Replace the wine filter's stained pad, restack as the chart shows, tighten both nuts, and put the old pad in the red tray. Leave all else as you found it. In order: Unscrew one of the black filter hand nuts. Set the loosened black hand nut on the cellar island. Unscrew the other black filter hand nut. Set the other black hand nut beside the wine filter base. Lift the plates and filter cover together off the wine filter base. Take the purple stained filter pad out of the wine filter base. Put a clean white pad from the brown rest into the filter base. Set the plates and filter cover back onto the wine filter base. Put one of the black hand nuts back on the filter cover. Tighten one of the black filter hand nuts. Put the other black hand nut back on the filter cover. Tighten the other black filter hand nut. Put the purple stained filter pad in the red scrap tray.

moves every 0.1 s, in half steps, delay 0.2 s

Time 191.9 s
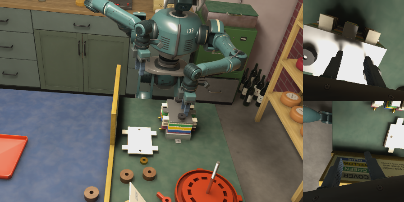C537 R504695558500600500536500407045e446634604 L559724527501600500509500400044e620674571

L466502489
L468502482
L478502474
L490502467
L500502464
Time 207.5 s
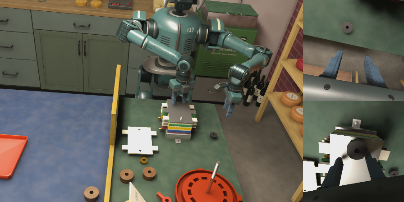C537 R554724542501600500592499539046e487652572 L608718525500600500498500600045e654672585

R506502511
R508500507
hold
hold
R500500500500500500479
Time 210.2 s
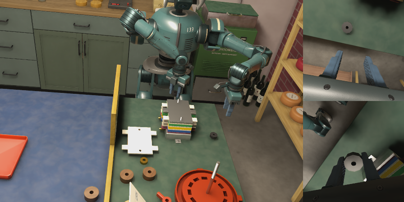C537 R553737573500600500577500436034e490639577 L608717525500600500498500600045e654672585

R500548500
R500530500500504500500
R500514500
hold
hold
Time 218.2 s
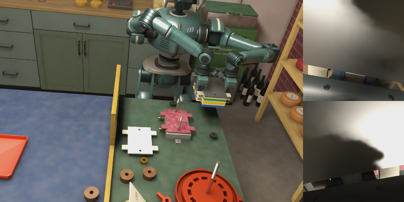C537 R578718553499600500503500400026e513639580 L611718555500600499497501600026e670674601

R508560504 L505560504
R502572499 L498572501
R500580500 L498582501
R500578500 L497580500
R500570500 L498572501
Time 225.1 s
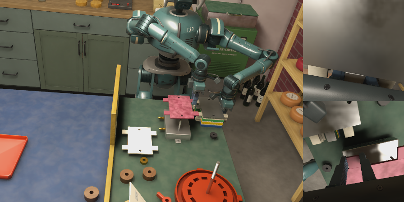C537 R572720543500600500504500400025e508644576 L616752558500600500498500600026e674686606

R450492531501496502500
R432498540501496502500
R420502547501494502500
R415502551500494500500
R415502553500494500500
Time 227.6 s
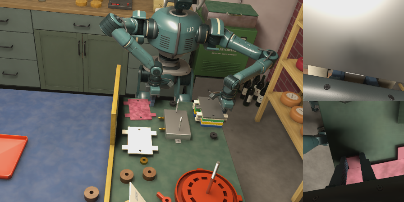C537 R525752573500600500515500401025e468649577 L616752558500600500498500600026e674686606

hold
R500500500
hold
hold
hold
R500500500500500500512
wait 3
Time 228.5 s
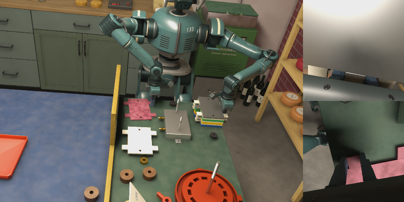C537 R525752573500600500515500401030e468649577 L616752558500600500498500600026e674685606

hold
R499492498e488506501
R499480498e476510506
R500462497e474496512
R501444494
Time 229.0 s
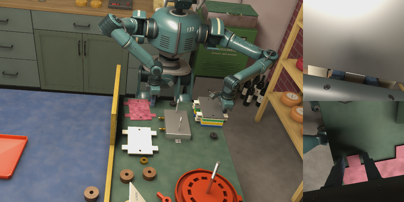C537 R525751573500600500515500401037e467649577 L616752558500600500498500600026e673685606

R501444479
R502460460
R503480435500502500500
R504492414500504500500
R506498400500506500500
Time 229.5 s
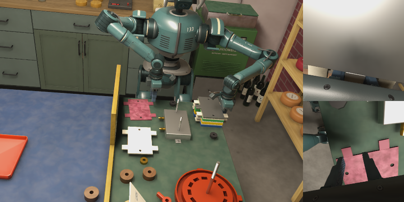C537 R525739567500600500515500401037e462646581 L616752558500600500498500600026e673685606

R505502395
R505502395499504498500
R503500396499504498500
R504500398497504500500
R506500397497504500500
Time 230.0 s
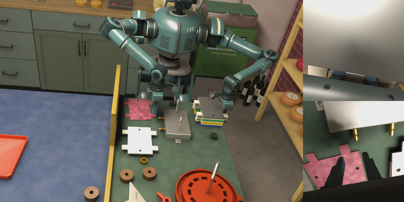C537 R526739540500600501511501401037e467653576 L616752558500600500498500600026e674685606

R504500401498506501500
R504500411
R503500429
R502500453499502498500
R500500477
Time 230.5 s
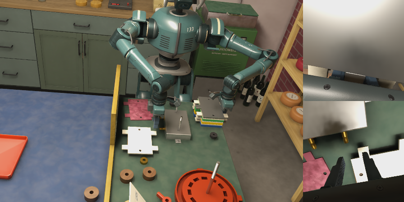C537 R528739515500600501507501400037e480662570 L616752558500600500497500600026e674685606

hold
hold
R500510500
R499520498
R500532500498500501500
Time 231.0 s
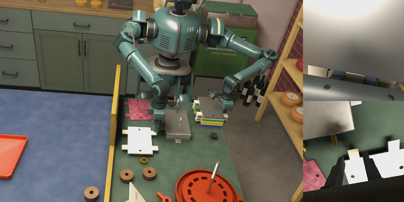C537 R528739511500600501507501400037e484665568 L616752558500600500497500600026e673685606

R500538500
R500534500
R499526498
R499514498
R500508500
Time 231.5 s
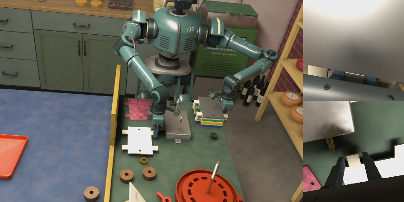C537 R528748511500600500507500400037e485669568 L616752558500600500497500600026e674685606

R500504500
hold
R500500500500502500479
R500500500
R500502500500500500500
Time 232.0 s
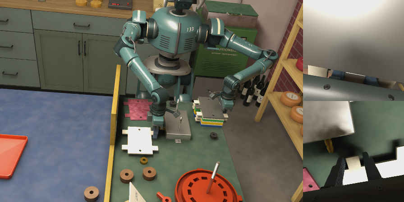C537 R528749511500600500507500400037e485670568 L616752558500600500497500600026e674685606

hold
hold
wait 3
R500490500
R500478500
R499454498
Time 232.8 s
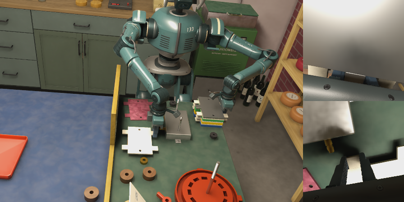C537 R528749511499600500506500400025e485670568 L616752558500600500497500600026e673685606

R500432500
R500418500e496454508
R501414502e500450510
R502416503
R511424507
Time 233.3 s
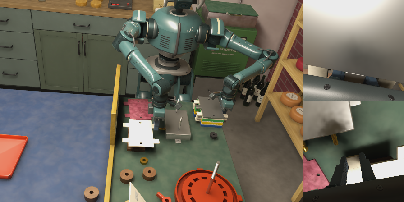C537 R528736511500600500506500400025e484662569 L616752558500600500497500600026e674685606

R525442519
R540462529
R559482543
R573496552500502500500
R580500557
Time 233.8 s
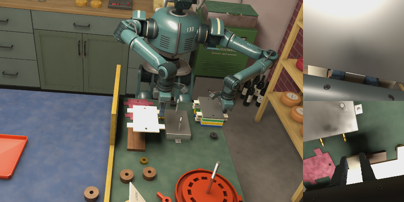C537 R533718515500600500506500400025e485652571 L616752558500600500497500600026e674685606

R580502557502502499500
R581502559502502499500
R581502559
R578500558
R573500555500502500500
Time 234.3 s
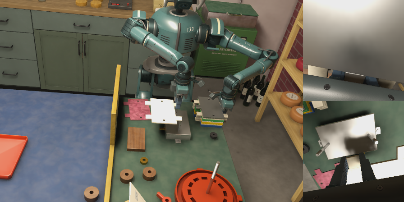C537 R553718529500600500504500400025e493649572 L616752558500600500497500600026e674685606

R563502545
R549504533
R527510519502500499500
R512516509
hold
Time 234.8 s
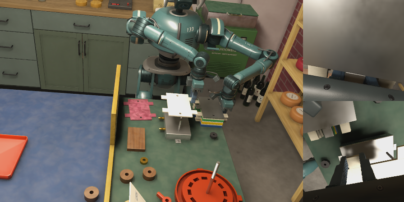C537 R571718542499600499503499400025e505647574 L616752558500600500497500600026e673685606

R500506500
hold
hold
R500506500
R500512500499500498500
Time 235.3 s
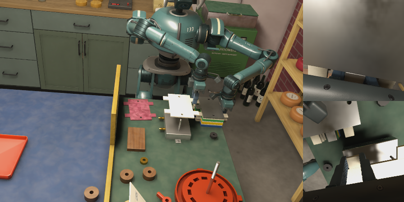C537 R572720543500600500503500400025e506648574 L616752558500600500497500600026e674685606

R500516500
R499514498
R500514500
R500514500
hold
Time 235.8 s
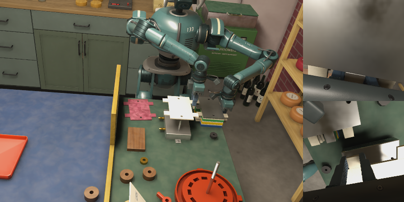C537 R572723543501600500503499400025e506649573 L616752558500600500497500600026e674685606

hold
hold
R500510500
R500522500
R498532501
R499534498
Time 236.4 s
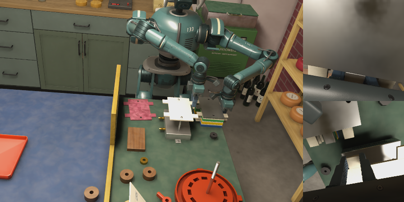C537 R572725543501600499503499400025e506650573 L616752558500600500497500600026e673685606

R500536500
R500534500
R500534500
R499536498
R499536498
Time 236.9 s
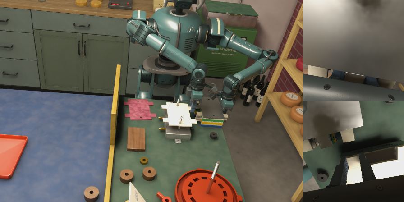C537 R572734543501600500503500400025e507654571 L616752558500600500497500600026e674685606

R500534500
R500526500
R500518500
R500510500
hold
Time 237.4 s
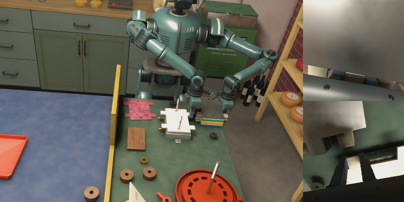C537 R572743543500600500503500400025e508659570 L616752558500600500497500600026e674685606

hold
hold
R500500500500500497512
hold
hold
hold
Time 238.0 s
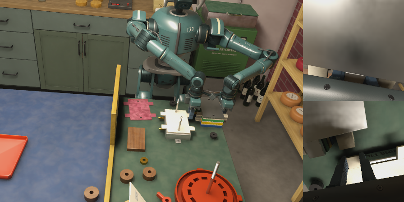C537 R572744543500600499504499400028e509660570 L616752558500600500497500600026e673685606

R500492500
R500480500
R500460500
R500440500501500502500
R505436506
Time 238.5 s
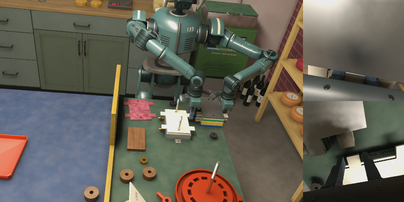C537 R572742543501600499504499400037e508659570 L616752558500600500497500600026e674685606

R515448519501502502500
R528472536
R544492554
R546502556500500500496
R533504543
